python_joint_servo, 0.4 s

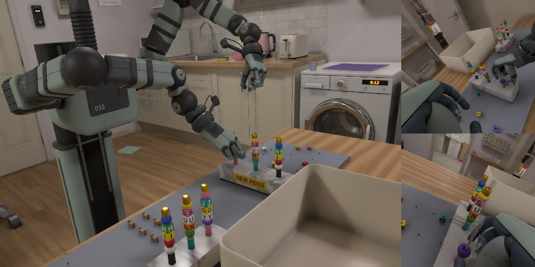R joints 106 -1 74 89 63 28 23, 541 107 75, 14 41 -90, 96 -27 2, 18, tips 14 18 91, 14 61 91, 6 37 62, -8 34 55. L joints 163 20 -24 106 -38 -35 -22, 471 272 218, -15 -31 -94, -91 42 1, 12, tips 14 -22 91, 14 -57 91, 5 -37 62, -9 -34 56. Torso joints 643. Base. Camera 1003 -509 410, -65 69 -32, 74 67 -8
right.servo_j([1.847, -0.025, 1.290, 1.554, 1.103, 0.490, 0.407])
right.gripper.move(0.018)
right.move_thumb(0.014, 0.018, 0.091)
right.move_index(0.014, 0.061, 0.091)
right.move_middle(0.006, 0.037, 0.062)
right.move_ring(-0.008, 0.034, 0.055)
left.servo_j([2.845, 0.345, -0.427, 1.853, -0.666, -0.611, -0.385])
left.gripper.move(0.012)
left.move_thumb(0.014, -0.022, 0.091)
left.move_index(0.014, -0.057, 0.091)
left.move_middle(0.005, -0.037, 0.062)
left.move_ring(-0.009, -0.034, 0.056)
torso.move(0.643)
base.move(0.000, 0.000, 0.000)

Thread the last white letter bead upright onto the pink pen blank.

right.servo_j([1.896, 0.147, 1.325, 1.742, 1.121, 0.483, 0.370])
right.move_thumb(0.014, 0.019, 0.091)
left.servo_j([2.700, 0.421, -0.421, 1.798, -0.692, -0.581, -0.478])
left.gripper.move(0.014)
left.move_thumb(0.014, -0.022, 0.090)
left.move_middle(0.006, -0.037, 0.061)
left.move_ring(-0.009, -0.034, 0.055)
